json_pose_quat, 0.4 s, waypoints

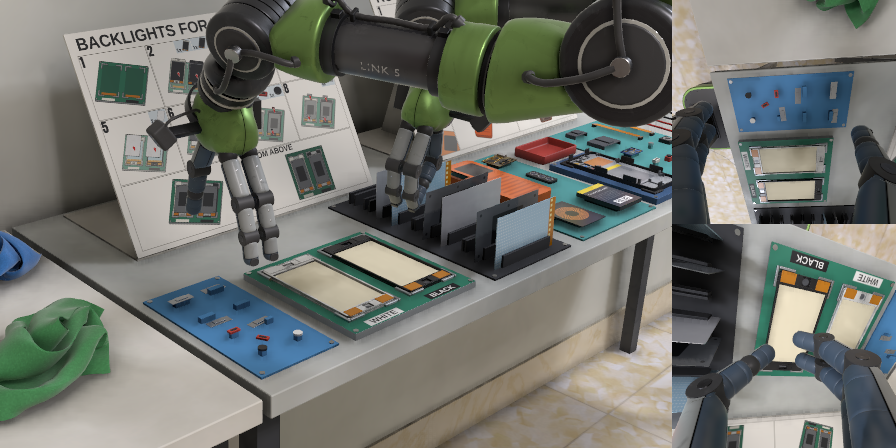R 426 33 897, -1 22 -97, -31 93 22, 18, tips 0 -17 145, 12 17 146, -12 18 146. L 431 319 933, -1 0 -100, 99 -15 -1, 126, tips 0 75 145, 12 -74 147, -12 -74 147. Base. Camera -379 924 1366, 67 -63 -39, -68 -73 3
{"right": {"position": [0.426, 0.033, 0.897], "rotation": [0.015, -0.158, 0.981, 0.112], "gripper": 0.018, "thumb": [0.000, -0.017, 0.145], "index": [0.012, 0.017, 0.146], "middle": [-0.012, 0.018, 0.146]}, "left": {"position": [0.431, 0.319, 0.933], "rotation": [0.002, -0.758, -0.652, 0.002], "gripper": 0.126, "thumb": [0.000, 0.075, 0.145], "index": [0.012, -0.074, 0.147], "middle": [-0.012, -0.074, 0.147]}, "base": [0.000, 0.000, 0.000]}

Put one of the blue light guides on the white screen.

{"right": {"position": [0.410, 0.006, 0.917], "rotation": [0.009, -0.321, 0.943, 0.082], "gripper": 0.007, "thumb": [0.000, -0.010, 0.143], "index": [0.012, 0.011, 0.145], "middle": [-0.012, 0.012, 0.145]}}
